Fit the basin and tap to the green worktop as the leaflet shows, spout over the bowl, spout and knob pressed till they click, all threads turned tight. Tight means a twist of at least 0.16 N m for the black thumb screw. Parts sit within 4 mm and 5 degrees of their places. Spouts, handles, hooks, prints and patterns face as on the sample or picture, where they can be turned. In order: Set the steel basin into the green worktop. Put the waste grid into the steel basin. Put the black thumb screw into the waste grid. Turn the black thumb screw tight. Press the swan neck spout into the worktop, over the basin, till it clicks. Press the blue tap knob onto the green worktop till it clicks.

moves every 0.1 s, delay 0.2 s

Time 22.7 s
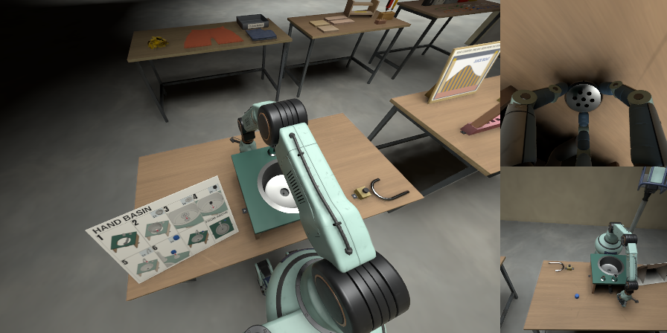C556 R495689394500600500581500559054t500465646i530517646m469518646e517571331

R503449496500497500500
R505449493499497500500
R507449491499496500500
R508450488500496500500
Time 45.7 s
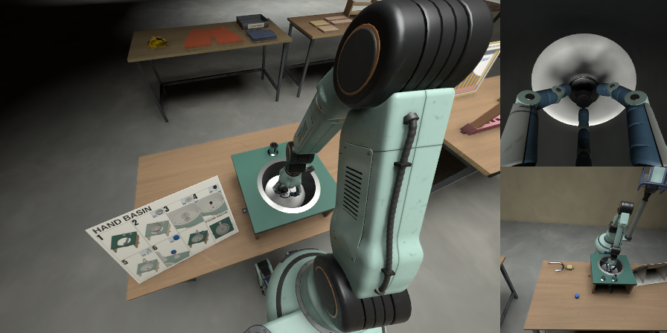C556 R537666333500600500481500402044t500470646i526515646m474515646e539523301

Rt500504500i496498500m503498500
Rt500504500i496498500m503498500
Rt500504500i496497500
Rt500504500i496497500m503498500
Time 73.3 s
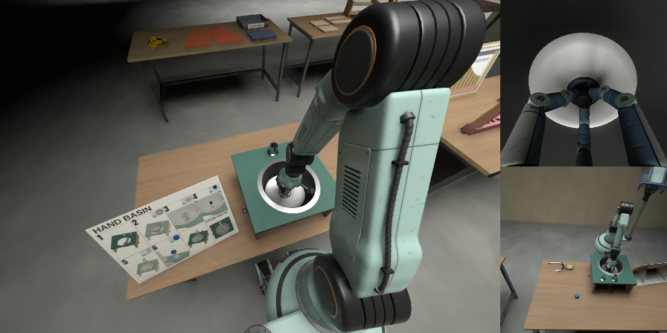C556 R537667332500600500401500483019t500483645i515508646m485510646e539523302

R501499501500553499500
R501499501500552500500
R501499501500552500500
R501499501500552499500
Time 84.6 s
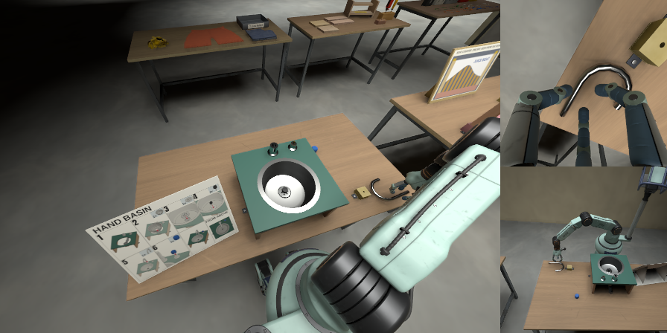C556 R675679334500600500466500594040t500472646i525514646m476514646e616563300

R500521500500499500500
R500517500
R500510500
Ri501499501
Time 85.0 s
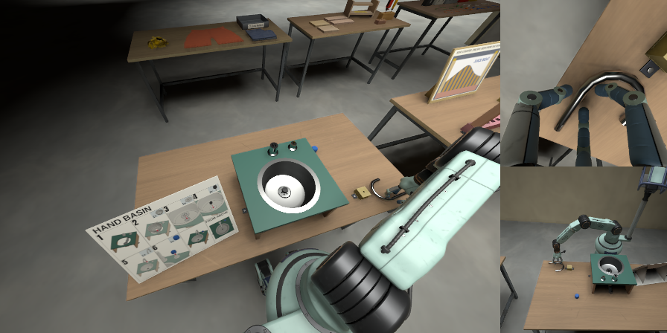C556 R676689333500600500463500593040t500472646i524514646m476514646e619570301

hold
hold
hold
hold
Rt500504501i495497500m504498501
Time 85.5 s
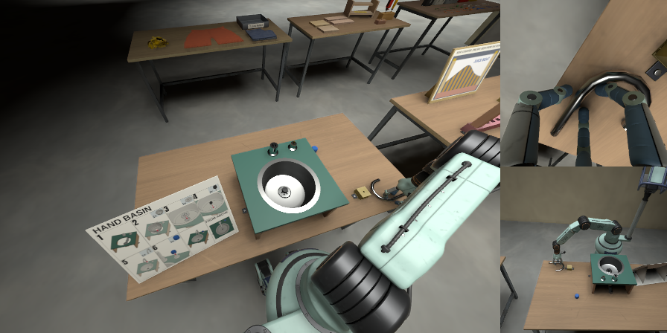C556 R676691333500600500463500593040t500472646i524514647m476514646e619572301

hold
Rt500504500i495497500m504497500
Rt500506500i495497500m505497500
Rt500506500i495497500m505497500
Rt500500499i495497500m505497500
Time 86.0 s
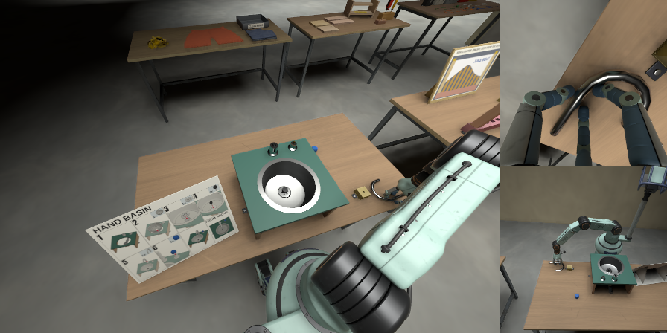C556 R676691334500600500463500593032t500476647i520512647m479512647e619572301

Rt500499499i494496499m505497499
Ri494495499m506497499
Ri494495499m505497500
Ri495496499m504497500
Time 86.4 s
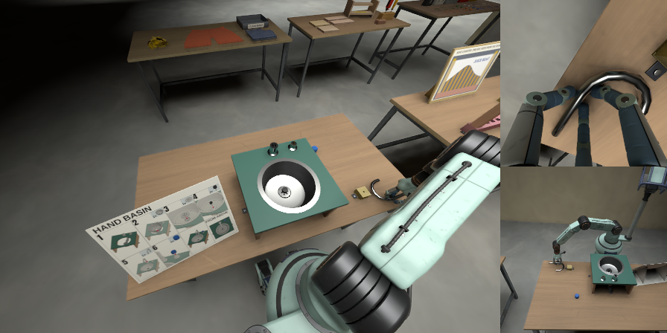C556 R676691333500600500463500593025t500477647i516511648m484509647e619572301

Ri494496499m499500500
Ri494496499
Ri495496499
Ri495495499
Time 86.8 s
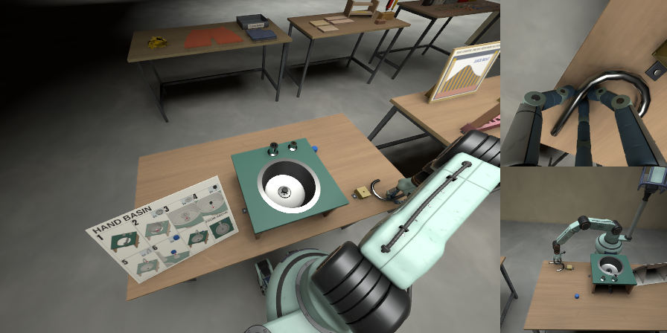C556 R676691334500600500463500593019t500475647i511508647m488507647e619572301

Rt500507497i492493495m508495496
Rt500521490i476484481m524486483
Rt500533481i465478464m535479468
Rt500536478i464477459m534479465
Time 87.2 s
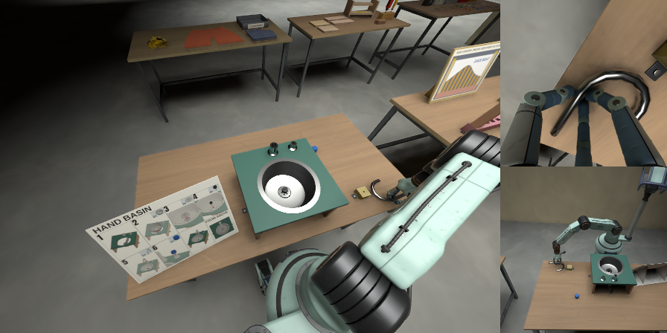C556 R676691333500600500463500593016t500475647i507506648m488507646e619572301

R500493500t500535478
R500483500m532480467
R500482500
R500490500
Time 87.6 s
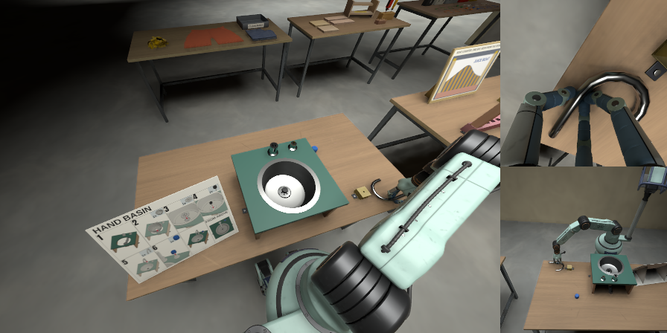C556 R676690333500600500463500593008t500478646i504505645m494505643e619571301

R500497500
hold
hold
R496478501497496499500
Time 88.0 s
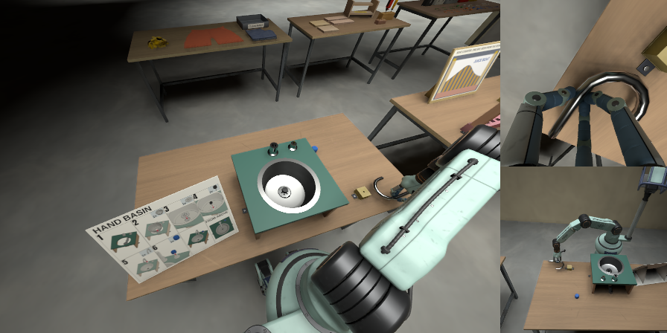C556 R676686333500600500463500593008t500478646i503506645m494505643e618568301

R491457503494493498500
R483449506491491497500
R477453507489489497500
R473457509488487497500
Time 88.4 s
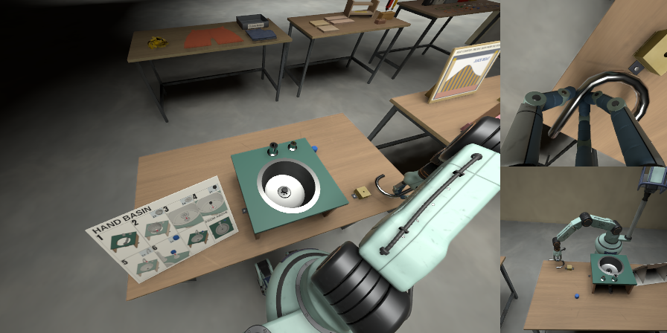C556 R674676334502600496458505590008t500478646i503506645m494505643e614561301

R472462509487487497500
R471468508487487497500
R471471508487487497500
R471474509487487497500
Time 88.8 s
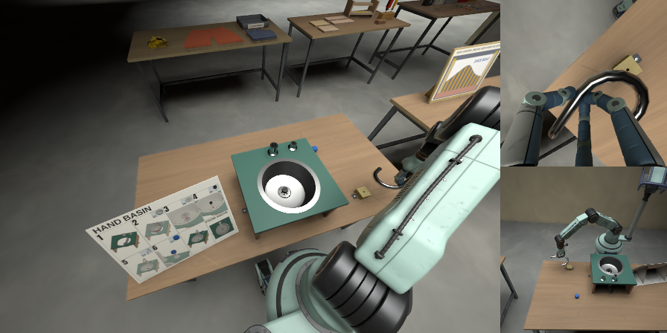C556 R663658337509597480443522579008t500478646i503506645m494505643e601548305

R472477508487487497500
R473479508487487497500
R472480508487487497500
R472482508487487497500
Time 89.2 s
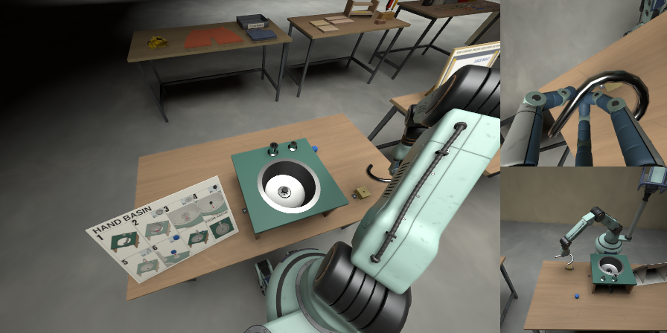C556 R651646340520591464431539561008t500478646i503506645m494505643e589542308

R473483508487487497500
R472484507487487497500
R472484507487487496500
R473485507487486496500
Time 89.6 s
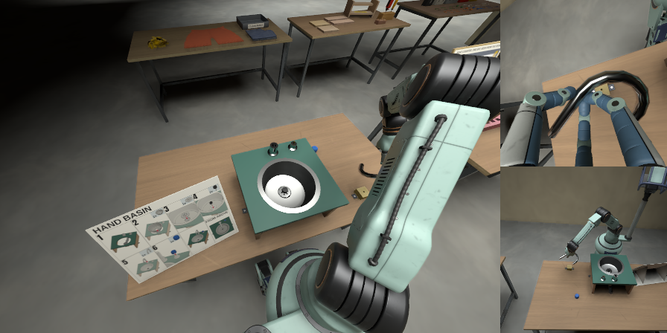C556 R639637343533581452423553537008t500478646i503506645m494505643e579539312

R473486507487487497500
R474487507487487497500
R473487507487487497500
R473488507487487496500
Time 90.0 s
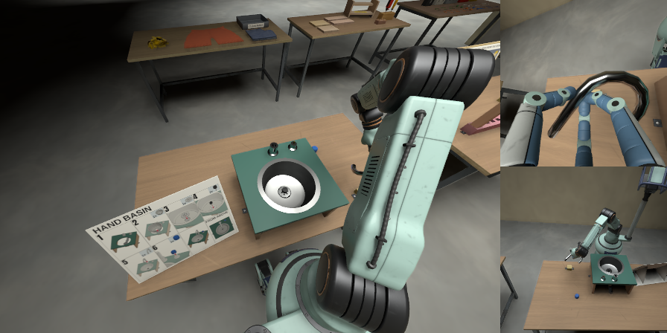C556 R627630346548569446422562510008t500478646i503506645m494505643e568538315

R473488507487486496500
R473488507487486497500
R473488506487487497500
R473489506487487496500
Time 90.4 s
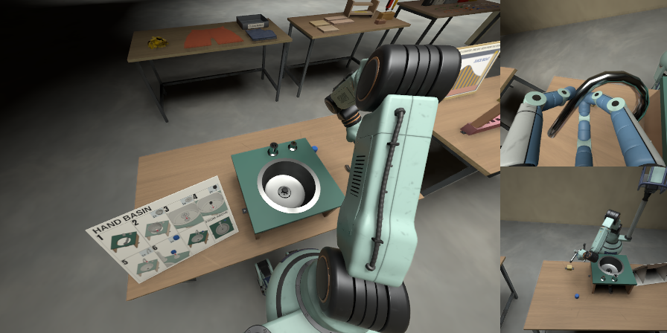C556 R616625349563555445427566481008t500478646i503506645m494505643e559538317

R473490507487487496500
R472490507487487496500
R472489506487487496500
R472490506487487497500
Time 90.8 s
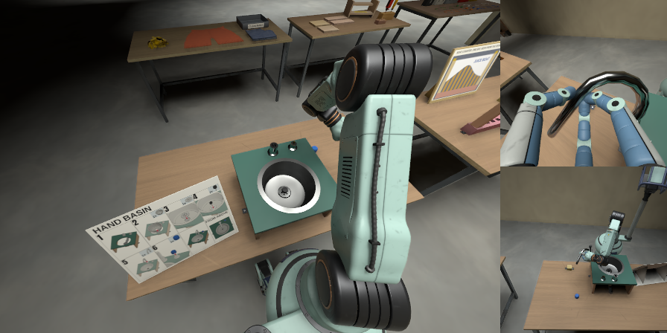C556 R604619352577541450437563455008t500478646i503506645m494505643e549538318

R472490506486487497500
R471490506486487496500
R472490507487487496500
R471490507487486496500
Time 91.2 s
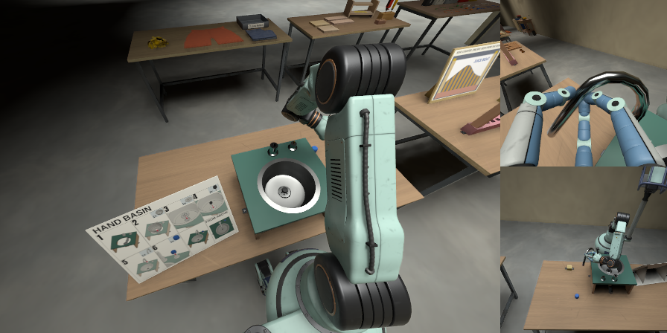C556 R592614356588527460452555431008t500478646i503506645m494505643e540538318

R470491506487487496500
R469491507488487497500
R469491507488487497500
R467490507487487496500
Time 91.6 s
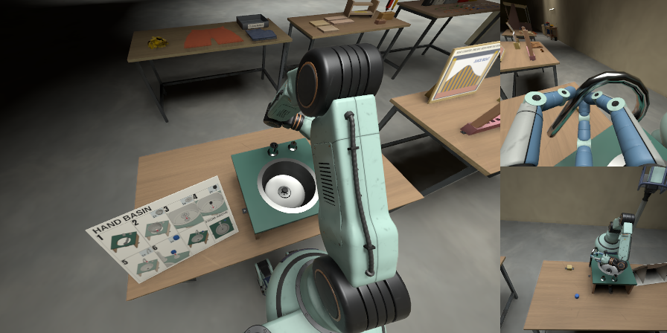C556 R579610359596515475471542414008t500478646i503506645m494505643e531538316

R466490508487487496500
R465491508487487496500
R464491508488488497500
R461491509488488497500
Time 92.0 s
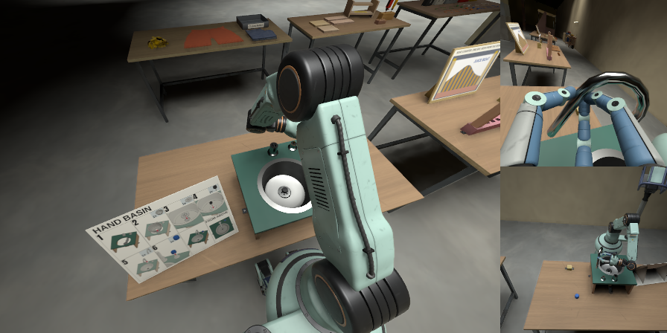C556 R564605363600506493492525403008t500478646i503506645m494505643e523537313

R457491510488487496500
R454492511488487496500
R450493512488488497500
R452498512490491497500
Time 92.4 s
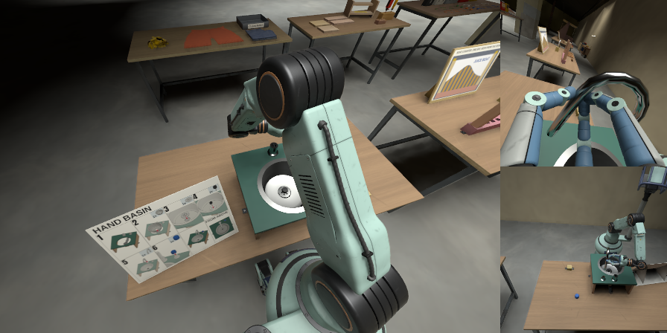C556 R547601367599501511511507401008t500478646i503506645m494505643e515537309

R456504511493492498500
R474512507496495499500
R491517503
R500512501
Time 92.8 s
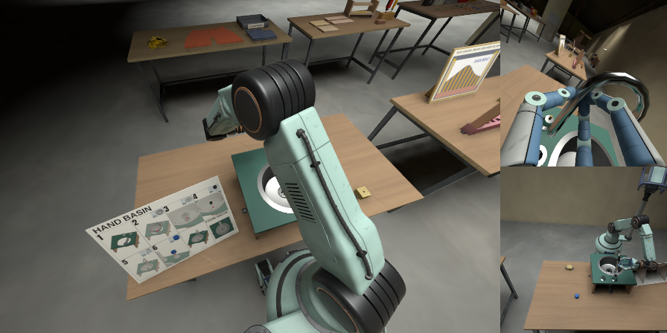C556 R526600373596500526526491404008t500478646i503506645m494505643e505541307

hold
hold
R500500499
hold
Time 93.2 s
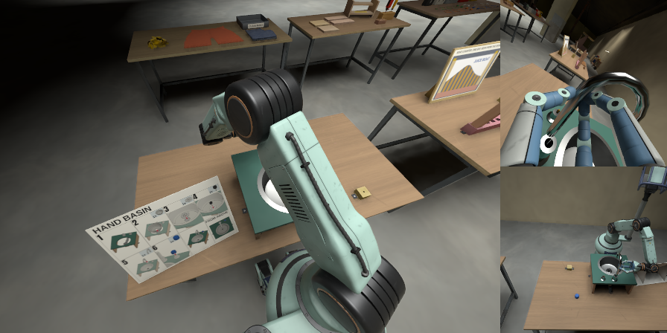C556 R523605374596500528528490404008t500478646i503506645m494505643e503545309

R500500500
R499503498500500499500
R498509495501500499500
R498513493502500499500
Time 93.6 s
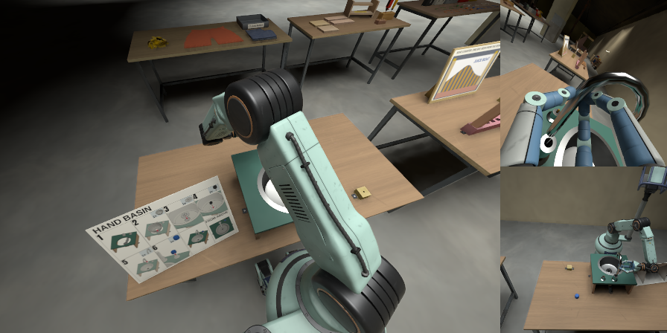C556 R523605373596500528528490404008t500478646i503506645m494505643e503545309

R498512493502500499500
R499510495502501499500
R501507497
R502505499
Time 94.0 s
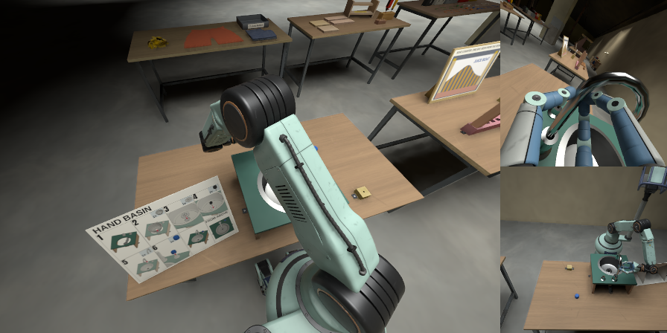C556 R522610371596498528528492404008t500478646i503506645m494505643e501547309

R503504500
R502504500
R500505500
R499505500
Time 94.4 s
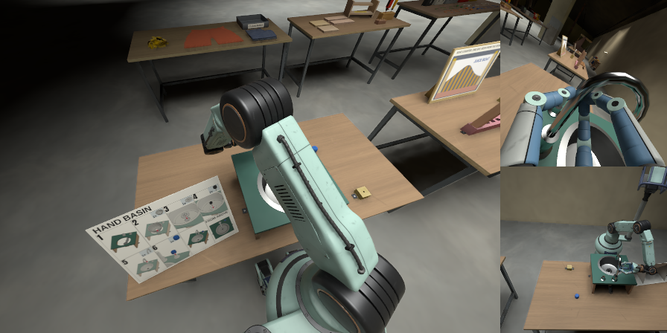C556 R523613370596497527527493404008t500478646i503506645m494505643e500549310

hold
hold
hold
R500503500
R500508500
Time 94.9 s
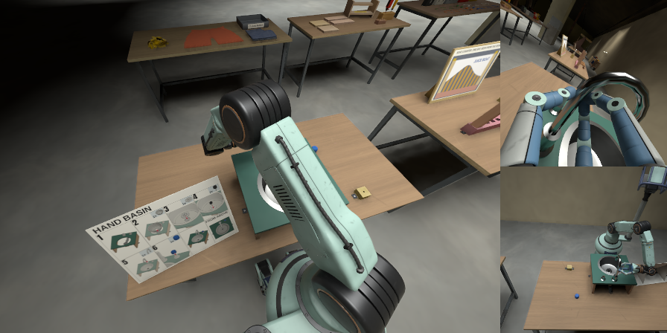C556 R523614370596497527527493404008t500478646i503506645m494505643e500550311

R500510500
R500509500
R500509500
R500509500
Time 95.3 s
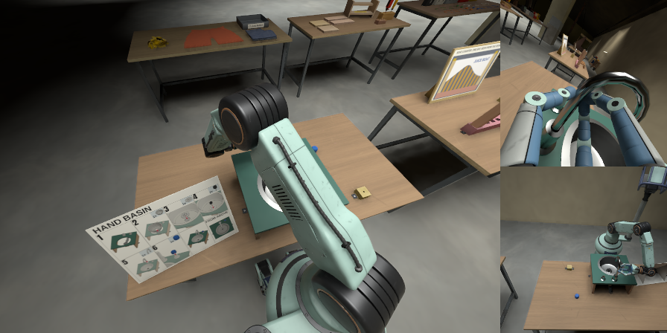C556 R523618370596497527527493404008t500478646i503506645m494505643e499552312

R500512500
R500515501
R500514501
hold
